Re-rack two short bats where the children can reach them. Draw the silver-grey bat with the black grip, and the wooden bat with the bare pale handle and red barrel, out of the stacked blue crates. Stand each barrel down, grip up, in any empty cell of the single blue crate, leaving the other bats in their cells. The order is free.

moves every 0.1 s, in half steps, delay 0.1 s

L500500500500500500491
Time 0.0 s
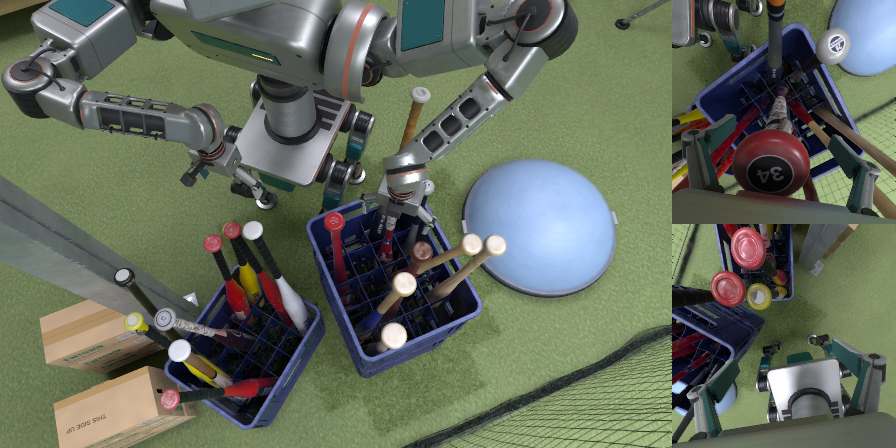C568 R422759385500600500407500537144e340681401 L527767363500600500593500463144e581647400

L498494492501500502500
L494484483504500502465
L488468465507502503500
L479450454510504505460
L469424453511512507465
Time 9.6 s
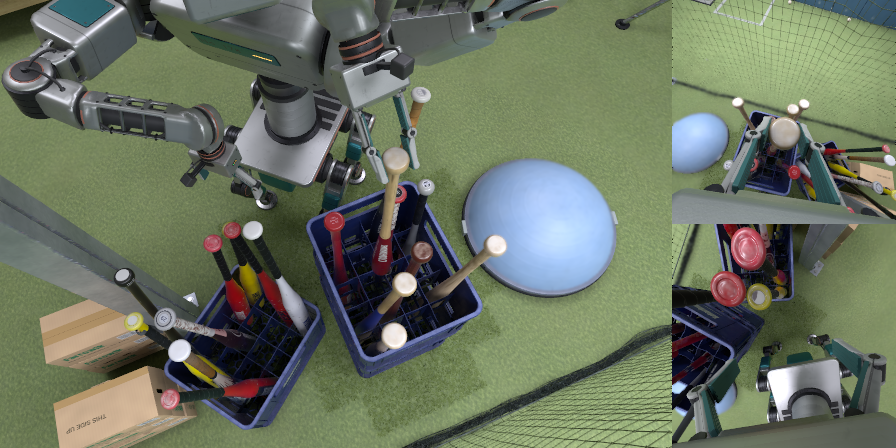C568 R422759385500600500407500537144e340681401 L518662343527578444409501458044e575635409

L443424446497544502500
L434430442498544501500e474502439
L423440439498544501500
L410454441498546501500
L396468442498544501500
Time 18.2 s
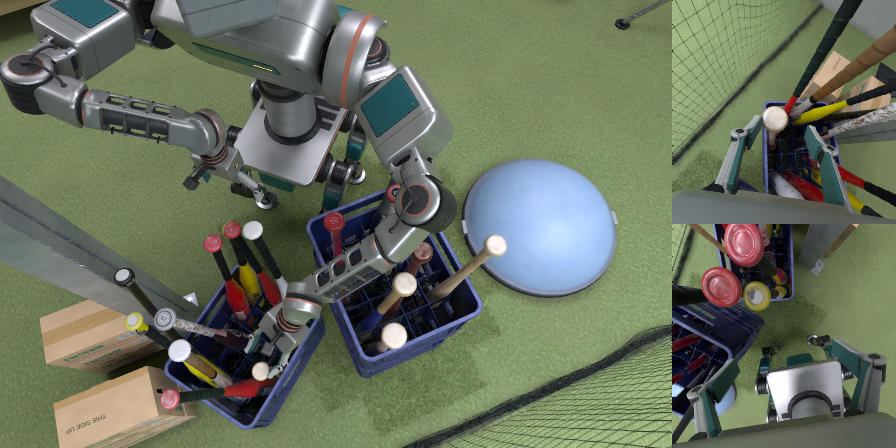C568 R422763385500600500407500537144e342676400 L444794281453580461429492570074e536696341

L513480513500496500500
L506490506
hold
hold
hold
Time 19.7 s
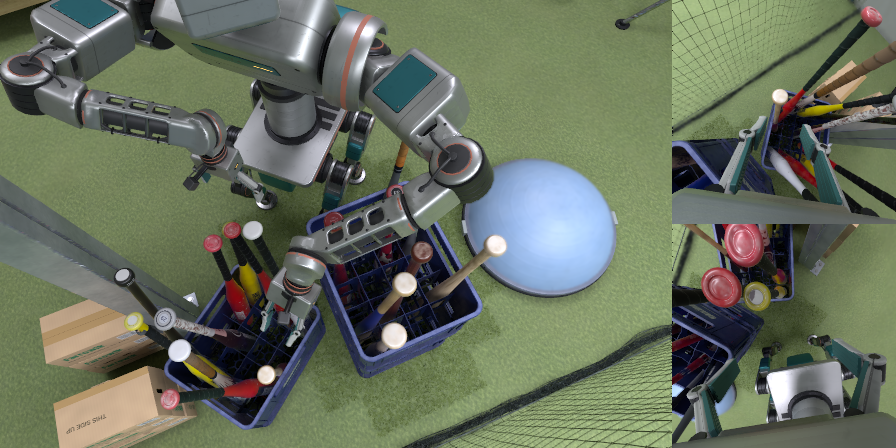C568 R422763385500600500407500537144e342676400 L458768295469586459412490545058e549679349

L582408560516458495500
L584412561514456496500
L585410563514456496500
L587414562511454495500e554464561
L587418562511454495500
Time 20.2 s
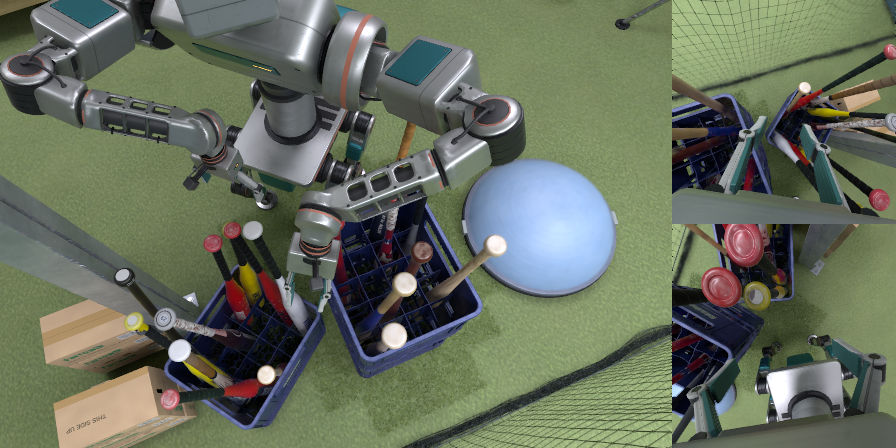C568 R422763385500600500407500537144e342676400 L476748309483591461402488514058e562667361

L587422562510452496500
L585424563511452498500
L585426563509452499500
L584428561506454499500
L583432562506454499500e540494562
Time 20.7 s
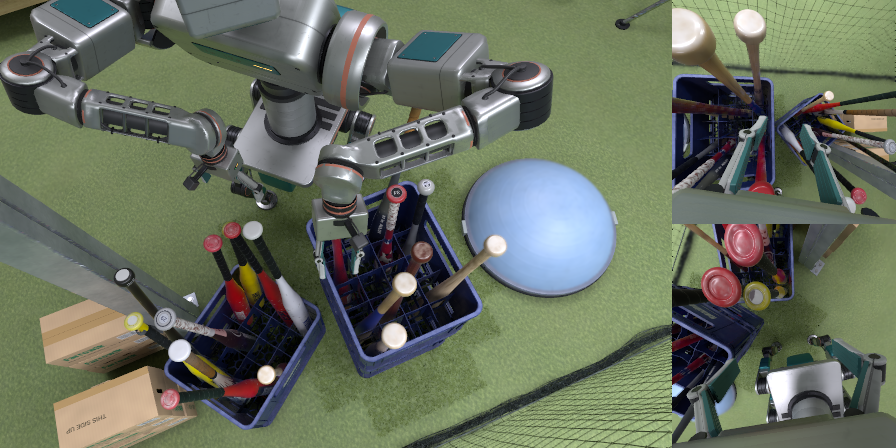C568 R422763385500600500407500537144e342676400 L495731322497593463403488478058e574663376

L583434562506452499500e539498560
L581438563506452501500e538502561
L581440563504452502500
L581444563505452504500
L580448561504452507500
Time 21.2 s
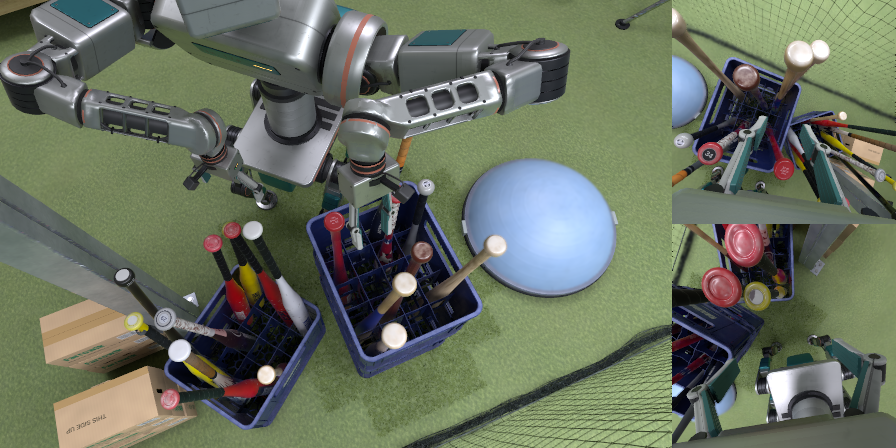C568 R422763385500600500407500537144e342675400 L512717336507594466417487447058e584665390

L578458555504456507500e536528562
L574466551502460508500e532530560
L569478547504464510500e528522569
L565488545505468511500e523502591
L566496542505470511500e519492608
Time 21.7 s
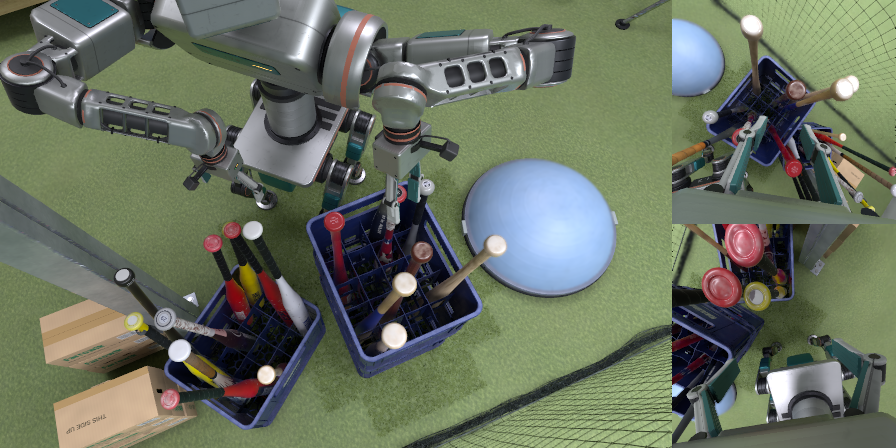C568 R422763385500600500407500537144e342675400 L528709348509595470437482424058e592671404

L572506545506470513500e514492630
L582520550507468519500e512508650
L592538558508466525500
L595556564510468531500
L590576562514474534500
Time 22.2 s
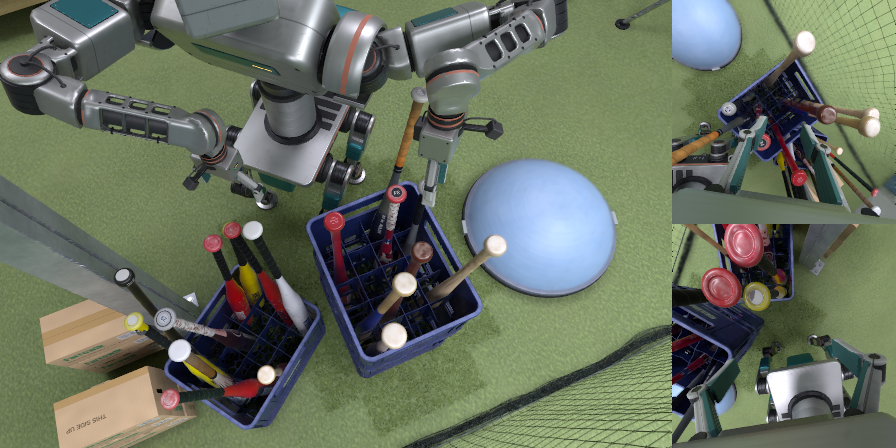C568 R422763385500600500407500537144e342676400 L545713359501597476460478411058e595673433

L581592556516480534500
L571604550518486533500e490582586
L560612545521492534500e490578565
L551618541522498536500e492574540
L541624536525502536500e495564522
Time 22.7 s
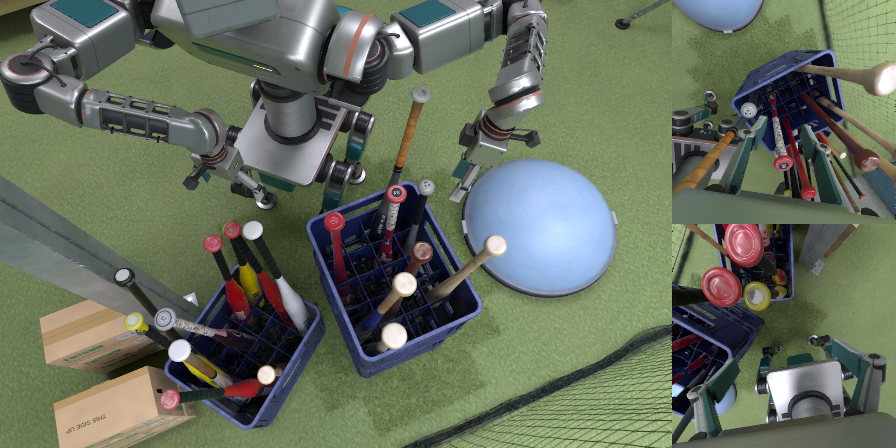C568 R422763385500600500407500537144e342676400 L561734371476596487477481404058e594692458

L526624535523504538500e496560509
L513624537520506537500e498558501
L501620539519508538500e498560497
L487616541516510537500e499554494
L477604540515510536500e497550495
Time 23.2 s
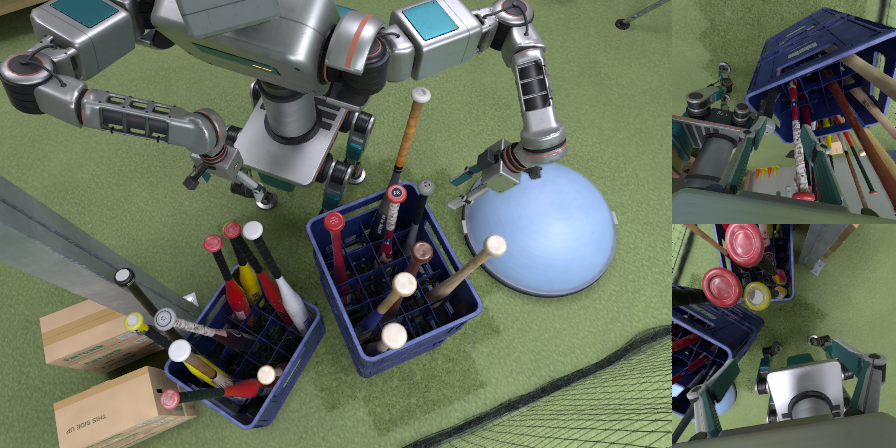C568 R422763385500600500407500537144e342675400 L566761379448585503477490403058e593706461

L471586537512508530500e495546496
L472566531508506525500e495540496
L479546523506504517500e496528498
L485528514505502511500e497518499
hold
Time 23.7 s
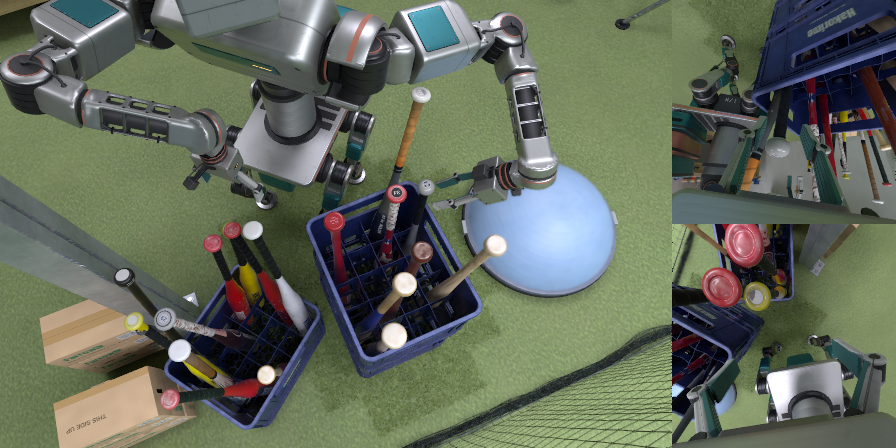C568 R422763385500600500407500537144e342675400 L560778386431572513474492404058e592716460

hold
hold
hold
R500498500 L500502500
R500492500e501486506
R500482500498500501500e505474511 L500502500e504500500
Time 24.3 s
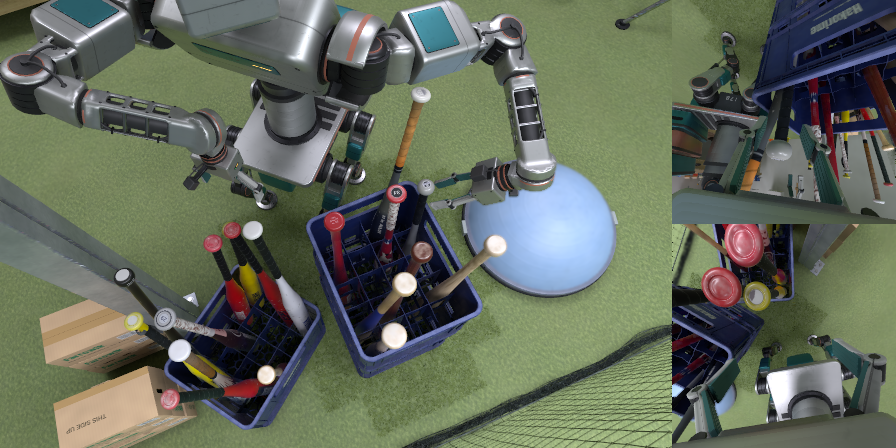C568 R422763385500600500407500537144e342675400 L559779386431571513474492404058e592717460

R499472498e507460519 Le506498501
R500468500498500501500e509454523 L501502502e507498500
R500464500e510448527 Le507498500
R500458500e511444529 Le507498500
R501454502e510442531 Le507496500
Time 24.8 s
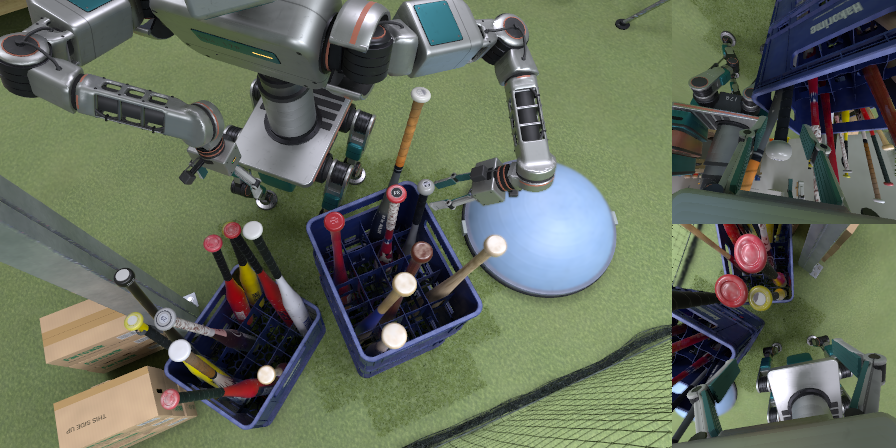C568 R422756385499600499407500537144e344667404 L559779386430570513474492404058e593717460

R500452500e510440531 Le504496500
R500452500e512440530 Le504494500
R500452500e511442529 Le502492499
R500454500e510444527 Le500492500
R500456500e507448524 Le497492499
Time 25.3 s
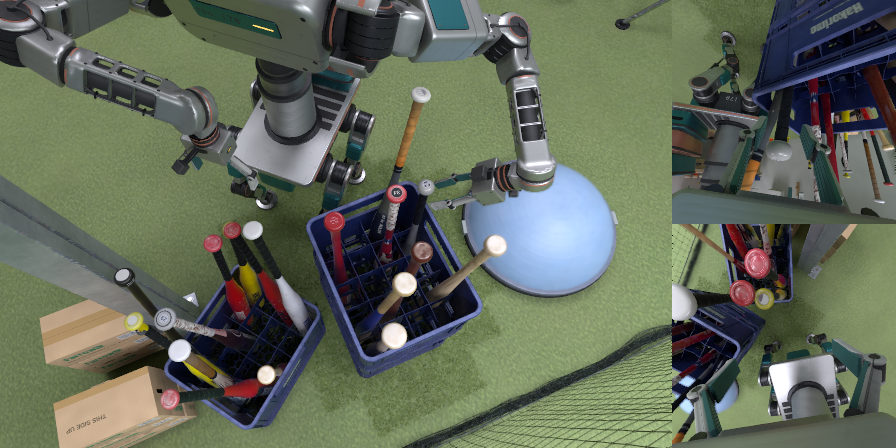C568 R422745385499600499407500537144e347654410 L560779386430570513474492404058e594715460

R499460503e508454521 Le497490499
R500464500e506460517 Le497490499
R500472500502500499500e506468513 L500498500e497492499
R500480500e504476510 Le497494499
R500486500e501482506 Le497494499
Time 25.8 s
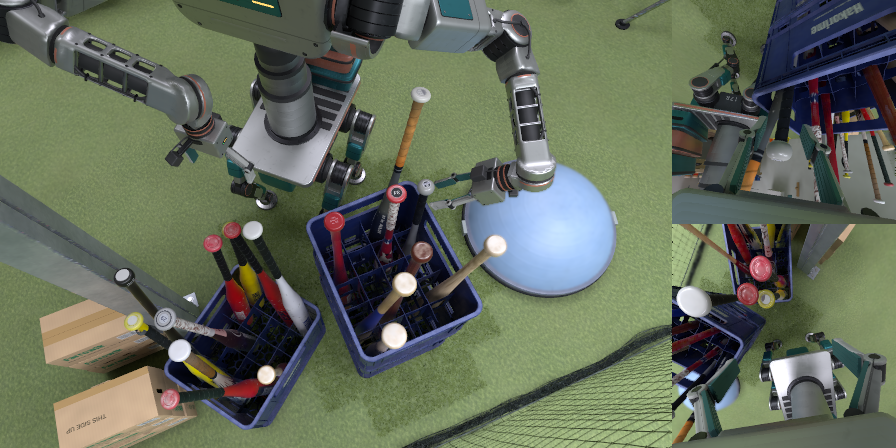C568 R422737385500600499407500538144e349644415 L560779386430571513474493404058e594714459

hold
hold
hold
hold
hold
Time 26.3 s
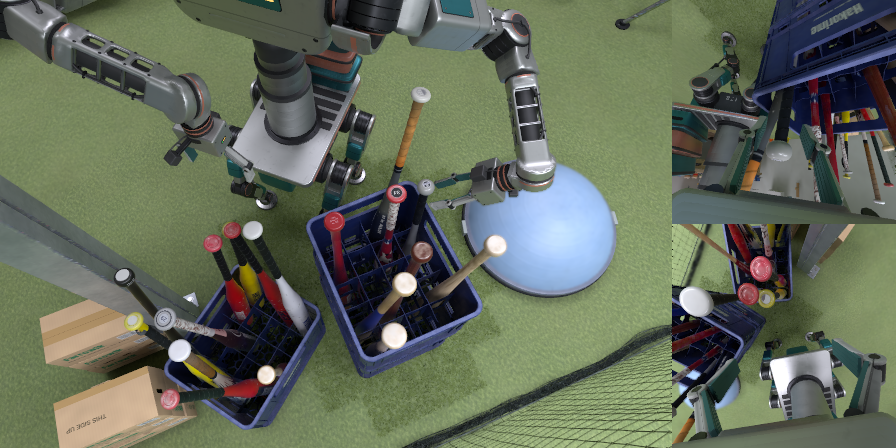C568 R422736385500600500407500537144e349642415 L559779386431571513474493404058e593713459

hold
L491508501
L482516502
L472526503
L465532505499500498500
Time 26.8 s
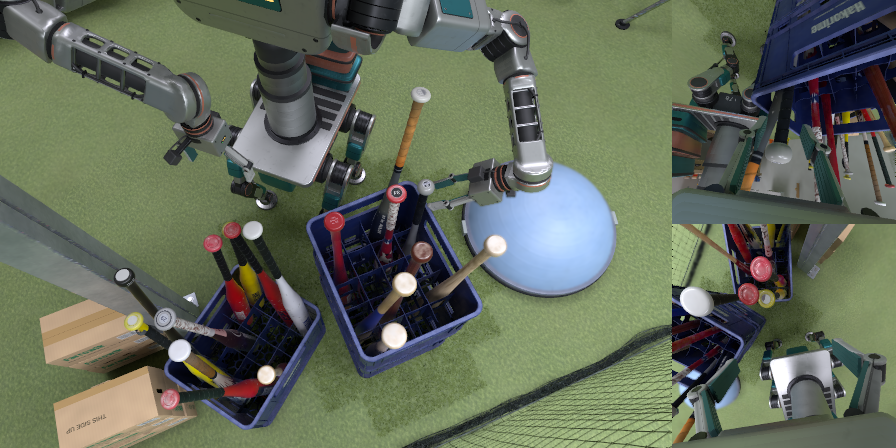C568 R422736385500600500407500537144e349642415 L558781387431571513474493404058e593714459

L466534507499498498500e487518510
L466532507e494508509
L471530506e496504505
L473528505500498500500
L478522502
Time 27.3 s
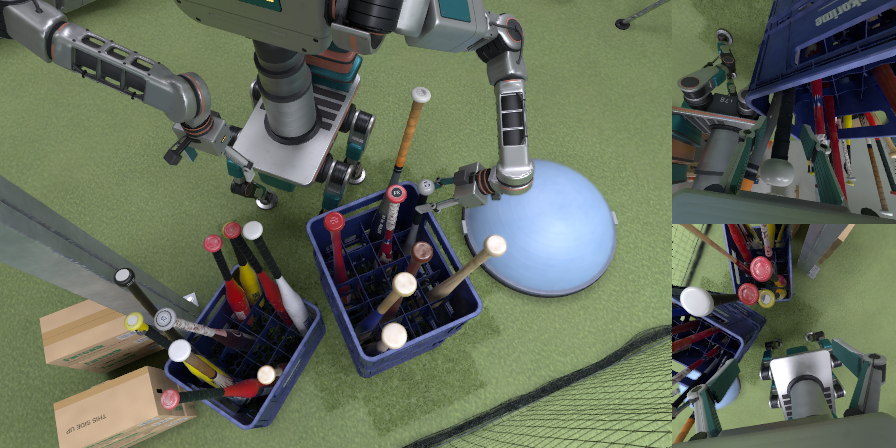C568 R422736385500600500407500537144e349642415 L551788388431571513475492404058e591717460

L480518503e498504504
Le501498502
hold
L500500500
L500500500498500501460
